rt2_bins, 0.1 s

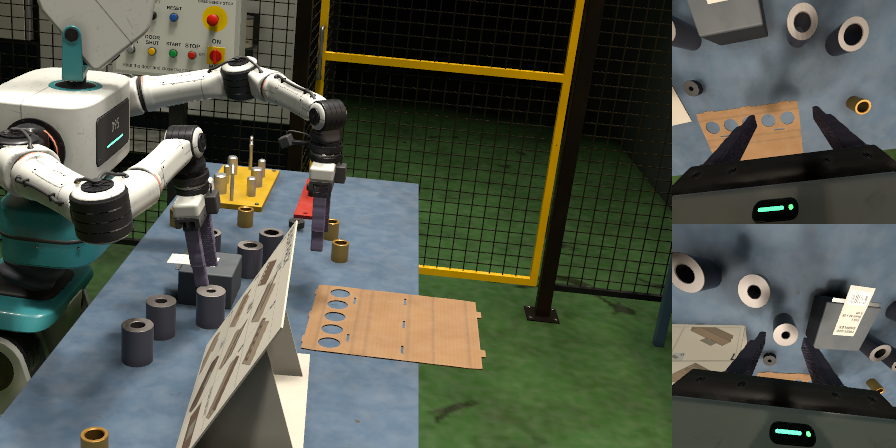R 369 -137 117, 16 10 -98, 1 99 11, 68. L 565 71 131, 1 0 -100, 0 100 0, 105. Base. Camera 700 -1744 825, -5 94 -34, 99 9 8

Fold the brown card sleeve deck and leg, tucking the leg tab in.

0 142 139 127 133 120 127 120 138 117 120 128 128 128 46 128 128 128
